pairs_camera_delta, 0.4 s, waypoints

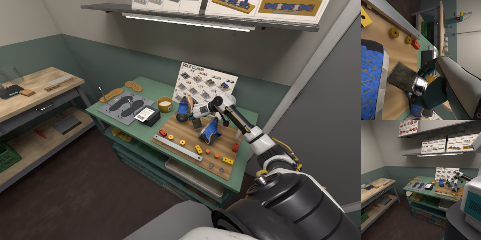R 90 -21 803, -19 15 97, -95 21 -22, 45, tips 16 16 124, 24 76 125, 7 77 125, -10 43 56, -22 42 51. Base. Head -30 45. Camera 670, 0 -70 -71

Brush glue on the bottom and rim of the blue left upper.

position x=-23 y=+35 z=+5 grip=-14 thumb thumb_x=+2 thumb_y=+31 thumb_z=-8 index index_x=-1 index_y=-16 index_z=-4 middle middle_x=-1 middle_y=-15 middle_z=-4 ring ring_x=+0 ring_y=+0 ring_z=+0 little little_x=+1 little_y=-1 little_z=+1 | base forward=+0 left=+0 turn_left=+0.0 | head pan=+0.1 tilt=+0.0
